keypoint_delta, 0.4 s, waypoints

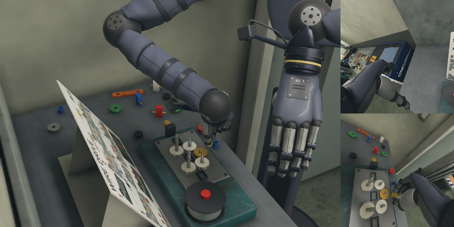R 107 747 828, 0 100 0, 19 0 98, 11, tips 16 33 124, 23 59 125, 6 59 125, -10 43 56, -22 41 51. L 193 500 539, 0 100 0, 26 0 97, 96, tips 15 12 123, 21 -106 124, 4 -106 125, -13 -107 122, -28 -104 102. Camera 1739, 0 62 78, 100 0 0

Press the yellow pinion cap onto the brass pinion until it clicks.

R481516508500499514496499492t501508498i500497499m501497499r500500500l500500500 L500500500
